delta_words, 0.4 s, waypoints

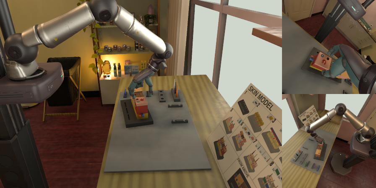R -15 472 972, -1 100 -1, -99 -1 -11, 64, tips 15 7 124, 24 86 125, 6 86 125, -10 41 61, -22 39 55. Base. Camera 615, -2 43 90, 100 4 0

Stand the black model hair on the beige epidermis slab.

R right 28 up 5 away 35 cw 20 tipleft 1 close 31t500517500i500482500m500483500r500499505l500500504 B500500500
